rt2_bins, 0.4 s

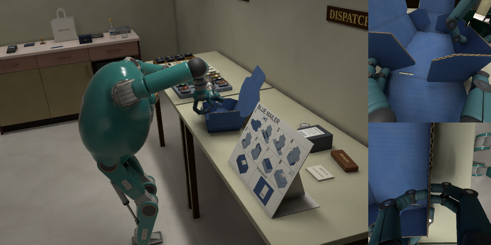R 435 29 43, 7 0 -100, -100 1 -7, 0, tips 0 -10 128, 12 6 129, -12 4 129. L 523 96 28, 0 -93 -37, -100 0 -1, 126, tips 0 86 138, 12 -99 131, -12 -86 138. Base. Camera 137 -1888 879, 9 91 -41, 99 -13 -9

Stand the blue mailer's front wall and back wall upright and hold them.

0 128 128 128 128 129 129 255 128 127 128 128 128 128 128 128 128 128 128 128 128 128 128 0 128 122 131 128 140 134 128 132 130 128 128 128
